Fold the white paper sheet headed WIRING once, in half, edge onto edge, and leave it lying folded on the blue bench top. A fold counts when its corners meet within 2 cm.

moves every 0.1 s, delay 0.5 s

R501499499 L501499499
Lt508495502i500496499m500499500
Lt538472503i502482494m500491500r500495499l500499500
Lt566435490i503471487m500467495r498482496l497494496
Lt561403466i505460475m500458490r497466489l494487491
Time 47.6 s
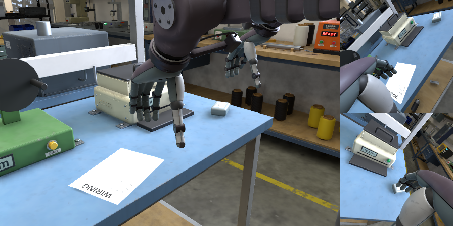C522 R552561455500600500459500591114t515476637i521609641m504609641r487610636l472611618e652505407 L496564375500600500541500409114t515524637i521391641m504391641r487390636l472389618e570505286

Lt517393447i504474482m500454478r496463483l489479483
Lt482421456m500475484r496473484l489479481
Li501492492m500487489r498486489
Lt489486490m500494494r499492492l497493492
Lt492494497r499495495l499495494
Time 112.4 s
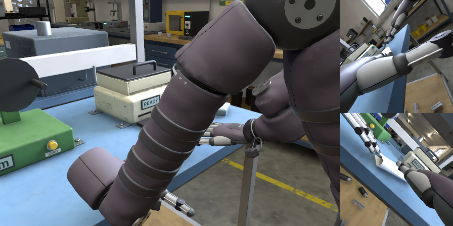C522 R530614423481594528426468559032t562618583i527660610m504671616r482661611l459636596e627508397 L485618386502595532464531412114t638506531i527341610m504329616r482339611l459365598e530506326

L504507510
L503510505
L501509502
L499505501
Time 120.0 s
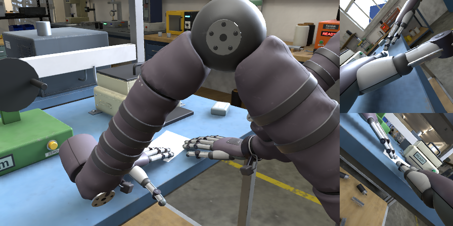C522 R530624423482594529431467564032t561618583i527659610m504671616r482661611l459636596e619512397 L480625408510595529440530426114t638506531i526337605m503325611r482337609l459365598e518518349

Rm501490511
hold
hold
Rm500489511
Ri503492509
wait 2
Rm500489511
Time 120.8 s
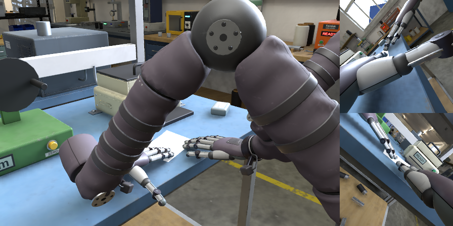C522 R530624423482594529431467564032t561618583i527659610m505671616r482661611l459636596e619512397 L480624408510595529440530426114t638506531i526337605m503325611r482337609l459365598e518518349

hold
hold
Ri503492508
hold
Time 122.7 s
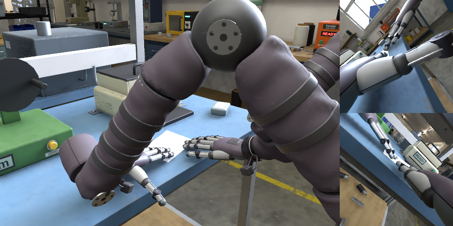C522 R530624423482594529431467564031t562618583i527659610m504671617r482661611l459636596e618512397 L480624408510595529440530426114t638506531i526337605m503325611r482337609l459365598e518518349

hold
Ri502493508
Rm500489510
hold
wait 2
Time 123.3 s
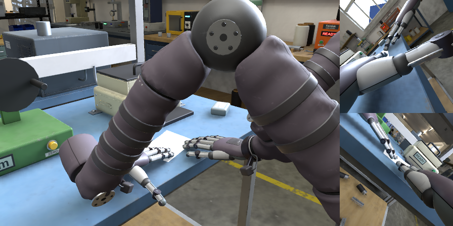C522 R530624423482594529431467564031t561618583i527659610m504671616r482661611l459636596e618512397 L480624408510595529440530426114t638506531i526337605m503325611r482337609l459365598e518518349

hold
hold
Rm501490511
hold
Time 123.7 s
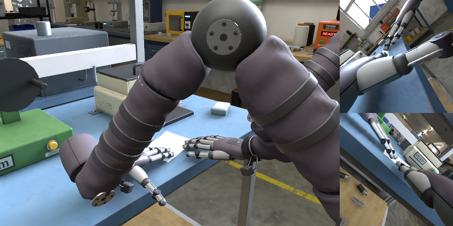C522 R530624423482594529430467564031t561618583i527659610m504670616r482661611l459636596e618512397 L480624408510595529440530426114t638506531i526337605m503325611r482337609l459365598e518518349

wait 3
Rm501490510
hold
hold
Rm502490510
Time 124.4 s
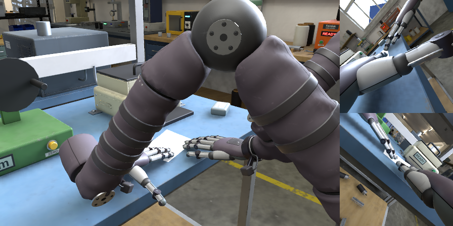C522 R530624423482594529431467564031t562618583i527659610m504671616r482661611l459636596e619512397 L480624408510595529440530426114t638506531i526337605m503325611r482337609l459365598e518518349

Ri502493507
hold
hold
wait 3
Rm502491510
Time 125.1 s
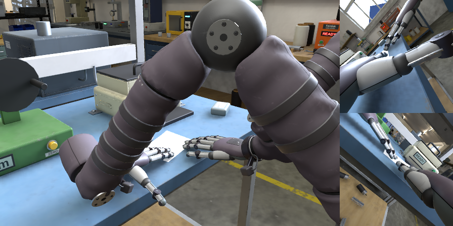C522 R530624423482594529431467564031t561618583i527659610m504670616r482661611l459636596e618512397 L480624408510595529440530426114t638506531i526337605m503325611r482337609l459365598e518518349

Ri502494507
hold
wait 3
Rm502490510
Ri501493508
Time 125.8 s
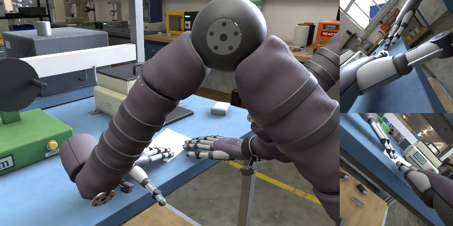C522 R530624423482594529431467564032t561618583i527659610m504671616r482661611l459636596e618512397 L480624408510595529440530426114t638506531i526337605m503325611r482337609l459365598e518518349

hold
Rm502489510
hold
Ri501493507
Rm502490510
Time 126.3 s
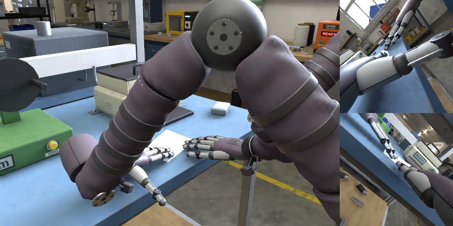C522 R531624423482594529431467564032t561618583i527660610m504671616r482661611l459636596e618512397 L480624408510595529440530426114t638506531i526337605m503325611r482337609l459365598e518518349

hold
hold
hold
hold
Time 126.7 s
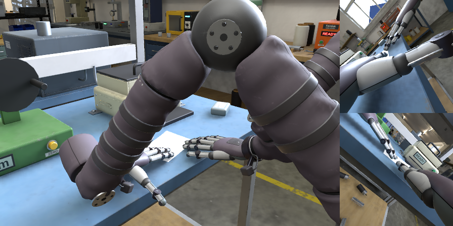C522 R530624423482594529431467564032t561618583i527660610m504670616r482661611l459636596e618512397 L480624408510595529440530426114t638506531i526337605m503325611r482337609l459365598e518518349

Rm502491510
Ri501492507
hold
hold
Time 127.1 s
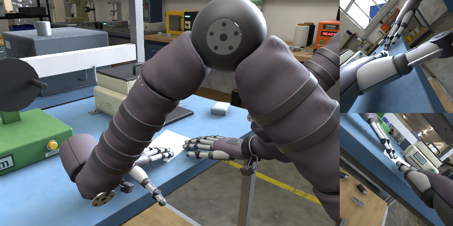C522 R530624423482594529431467564031t561618583i527660610m504670616r482661611l459636596e618512397 L480624408510595529440530426114t638506531i526337605m503325611r482337609l459365598e518518349

Ri501493507
hold
hold
hold
hold
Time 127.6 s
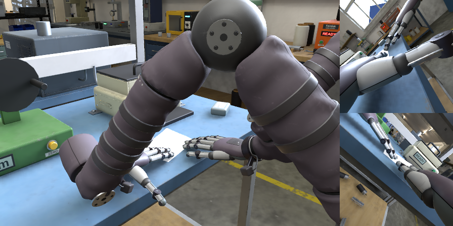C522 R530624423482594529431467564031t561618583i527659610m504671616r482661611l459636596e618512397 L480624408510595529440530426114t638506531i526337605m503325611r482337609l459365598e518518349

Ri501494507
hold
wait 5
Ri501493508
hold
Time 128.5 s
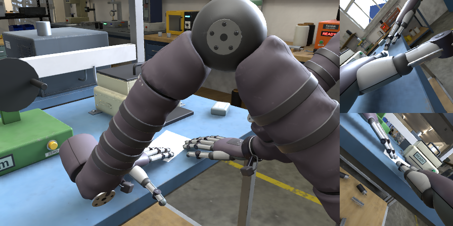C522 R531624423482594529431467564032t561618583i527659610m504671616r482661611l459636596e618512397 L480624408510595529440530426114t638506531i526337605m503325611r482337609l459365598e518518349

hold
Rm503490510
hold
Ri501494507
hold
hold
Ri501494506
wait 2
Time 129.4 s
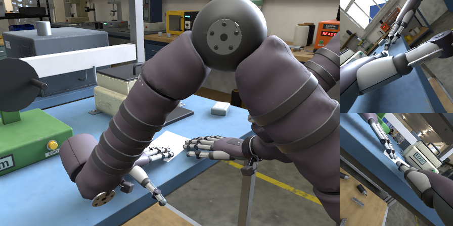C522 R530624423481594529431466564031t561618583i527659611m504670617r482661611l459636596e619512397 L480624408510595529440529426114t638506531i526337605m503325611r482337609l459365598e518518349

Ri501494505m503491509
hold
hold
hold
hold
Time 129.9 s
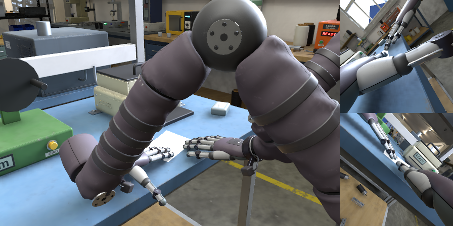C522 R530624423481594529431466564031t561618583i527659611m504670617r482661611l459636596e618512397 L480624408510595529440529426114t638506531i526337605m503325611r482337609l459365598e518518349

Ri501495506
hold
Rm503491510
hold
hold
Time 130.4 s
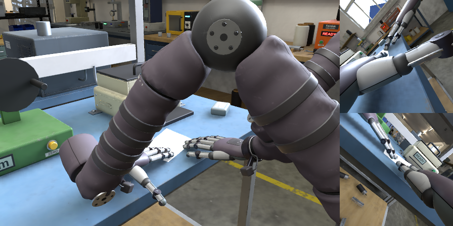C522 R530624423482594529431467564031t561618583i527659610m504671616r482661611l459636596e618512397 L480624408510595529440529426114t638506531i526336605m503325611r482337609l459365598e518518349

Ri501494507
hold
Rm503490510
hold
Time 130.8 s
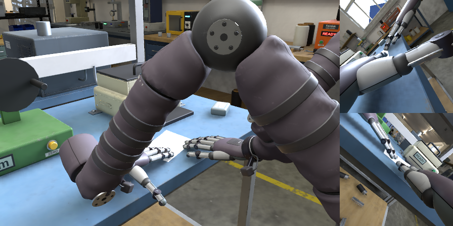C522 R531624423482594529431467564032t561618583i527659609m504671616r482661611l459636596e618512397 L480624408510595529440529426114t638506531i526336605m503325611r482337609l459365598e518517349

hold
Rm503490510
hold
hold
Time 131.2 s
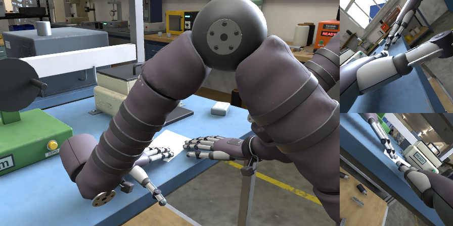C522 R531624423482594529431467564032t561618583i527660610m504671616r482661611l459636596e618512397 L480624408510595529440529426114t638506531i526336605m503325611r482337609l459365598e518517349

hold
R503500500
R504492500497499495500
R504490502498497496500 L502505500
R504493504499495498500i500496503
R502497508500492500500i499502498m501495505
R501501510500490501500i499505495m501497502
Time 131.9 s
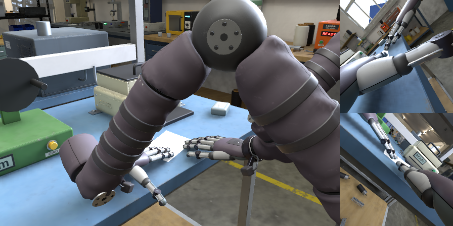C522 R531624423482594529431466564032t561618583i527659610m504671616r482661611l459636596e618512397 L480624408510595529440529425114t638506531i526336605m503325611r482337609l459365598e518517349

R501506509i500505495m501500500
R501510506500495500500m501502498
R500516502i500501498m500502498
R500519500m500501499
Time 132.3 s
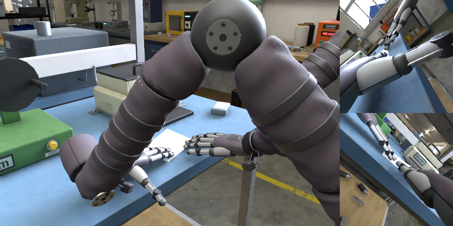C522 R531622424483594528428469562026t562618583i528654616m506665622r482661611l459636596e621511397 L480625408510595529440530426114t638506531i526336605m503325610r482337609l459365598e518518349

R501517500m501499501
Rm501497504
Ri501497504
Ri501496506m502494508r500499501
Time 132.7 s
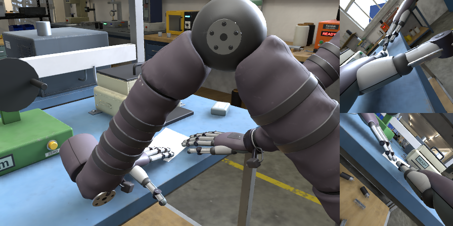C522 R531622426479594527424467556029t562618583i527659611m506665622r482661611l459636596e623511400 L480625408510595529440529425114t638506531i526336605m503325610r482337609l459365598e518517349

Ri501495507m502492509
Ri501494508m502491510r500499502
Ri502493508m502491510
Rm503491511
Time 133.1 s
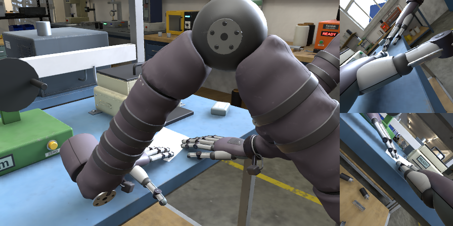C522 R531626427477593529424464555035t562618583i526662606m504674612r482661610l459636596e620513401 L480625408510595529440529425114t638506531i526336604m502325610r482337609l459365598e519517349

Ri502494507m503490511
Ri502492508
Rm503489511r500500499
Ri502492508
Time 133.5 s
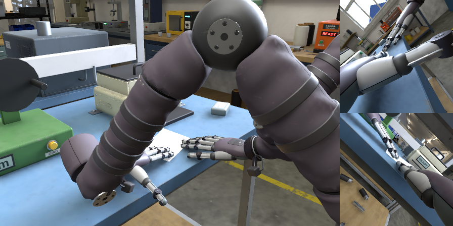C522 R530626427476593529424463554035t561618583i526663606m503674613r482661611l459636596e620513401 L480625408510595529440529425114t638506531i526336604m502325610r482337609l459365598e519517349

Ri501492509m503489511
Ri501492509m502489512
Ri501491509
Ri501491509
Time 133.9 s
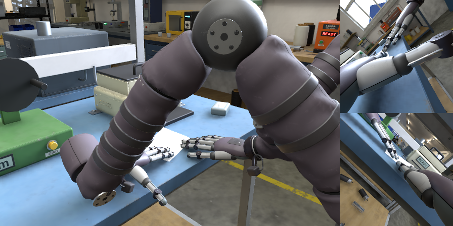C522 R530626427476592529425463554034t562618583i527661608m504673614r482661612l459636596e620513401 L480625408510595529440529425114t638506531i526336604m502325610r482337609l459365598e519517349

Ri501491510m502488512
hold
Ri501491510
Rm503489512
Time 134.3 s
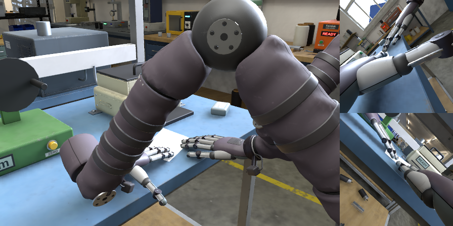C522 R530626427476592529425463554033t561618583i527661608m504672614r482661611l459636596e620513401 L480625408510595529440529425114t638506531i526336604m502325610r482337609l459365598e519517349

Rm503489512
hold
Ri501491509m503488512
hold
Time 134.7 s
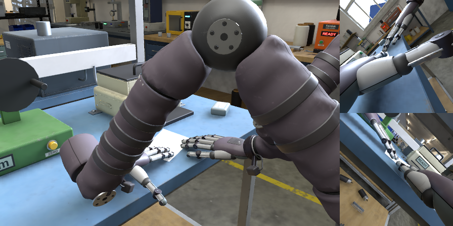C522 R530626427475592530425462554032t561618583i527660609m504671615r482661611l459636596e620513401 L480625408510595529440529425114t638506531i526336604m502325610r482337609l459365598e519517349

hold
hold
Rm503489511
hold
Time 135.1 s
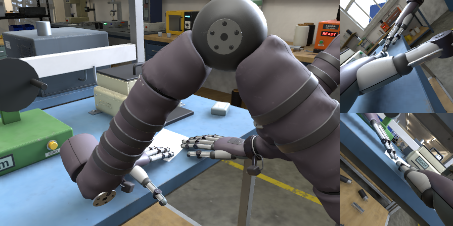C522 R530625427475592530425462554032t561618583i527660610m504671616r482661611l459636596e620513401 L480625408510595529440529425114t638506531i526336604m502325610r482337609l459365598e519517349

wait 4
Rm503489510
hold
hold
hold
Rm503489511
hold
hold
hold
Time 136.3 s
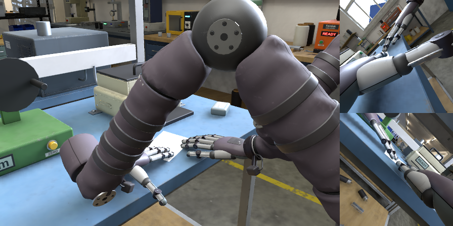C522 R530625427475592530425462554031t562618583i527659610m504671616r482661611l459636596e620513401 L480625408510595529440529425114t638506531i526336604m502325610r482337609l459365598e519517349

hold
hold
hold
Rm503489512
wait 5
Ri501491509
hold
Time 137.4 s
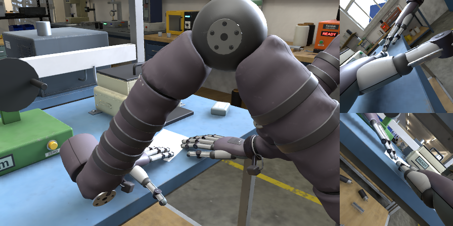C522 R530625427475592529425462554032t561618583i527659610m504671616r482661611l459636596e620513401 L480625408510595529440529425114t638506531i526336604m502325610r482337609l459365598e519517349

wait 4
Rm503489511
hold
hold
Ri500492509
hold
hold
Rm504489510
hold
hold
hold
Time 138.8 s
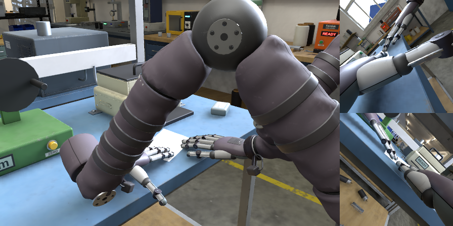C522 R530625427475592530425462554031t561618583i527659610m504671616r482661611l459636596e620513401 L480625408510595529440529425114t638506531i526336604m502325610r482337609l459365598e519517349

hold
hold
hold
hold
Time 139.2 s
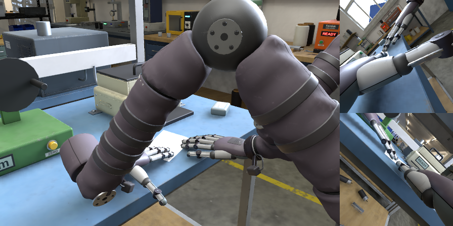C522 R530625427475592530425462554031t561618583i527659610m504670616r482661611l459636596e620513401 L480625408510595529440529425114t638506531i526336604m502325610r482337609l459365598e519517349

hold
hold
hold
Rm503490511
Ri501491508
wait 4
Ri501492509
hold
Rm503490510
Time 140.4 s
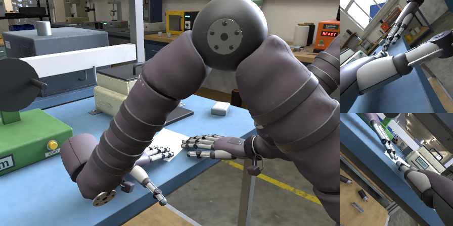C522 R530625427475592530425462554031t561618583i527659610m504671616r482661611l459636596e620513401 L480625408510595529440529425114t638506531i526336604m502325610r482337609l459365598e519517349

hold
hold
Ri501492508
hold
hold
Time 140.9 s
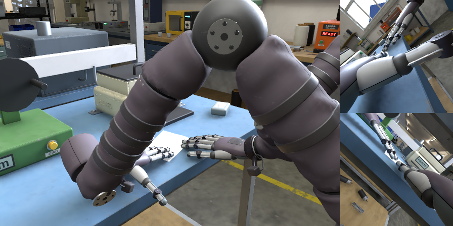C522 R530625427475592530425462554031t562618583i527659610m504671616r482661611l459636596e620513401 L480625408510595529440529425114t638506531i526336604m502325610r482337609l459365598e519517349

Ri501493508
hold
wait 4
Rm503490509
Ri501492507
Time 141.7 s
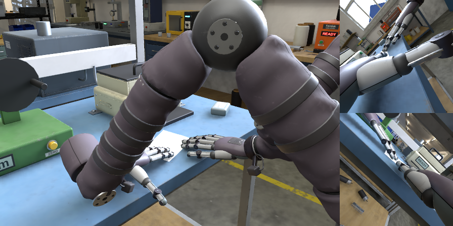C522 R530625427475592530425462554031t561618583i527659610m504671616r482661611l459636596e620513401 L480625408510595529440529425114t638506531i526336604m502325610r482337609l459365598e519517349

hold
Rm503491510
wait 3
Ri501492509
hold
hold
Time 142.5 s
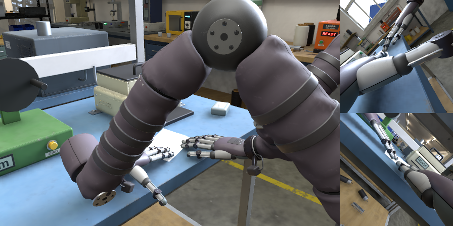C522 R530626427475592529425462554031t561618583i527659609m504670616r482661611l459636596e620513401 L480625408510595529440529425114t638506531i526336604m502325610r482337609l459365598e519517349

Rm502490510
hold
hold
hold
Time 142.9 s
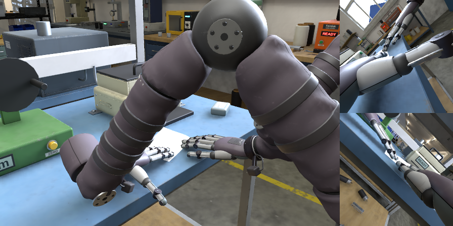C522 R530626427475592530425462554032t561618583i527659609m505671616r482661611l459636596e620513401 L480625408510595529440529425114t638506531i526336604m502325610r482337609l459365598e519517349

hold
hold
hold
Ri501493508
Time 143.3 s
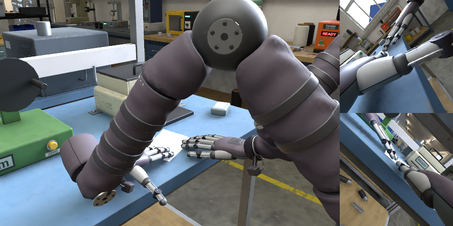C522 R530625427475592530425462554031t561618583i527659610m504671616r482661611l459636596e620513401 L480625408510595529440529425114t638506531i526336604m502325610r482337609l459365598e519517349

hold
hold
hold
Ri501492508
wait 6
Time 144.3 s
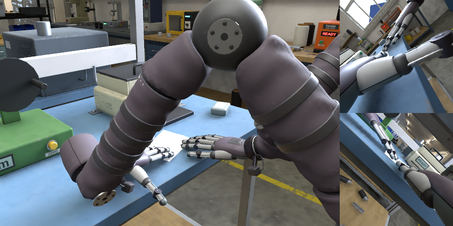C522 R530625427475592529425462554032t561618583i527660610m504671616r482661611l459636596e620513401 L480625408510595529440529425114t638506531i526336604m502325610r482337609l459365598e519517349

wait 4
Rm502491510
hold
hold
hold
Rm502491509
hold
hold
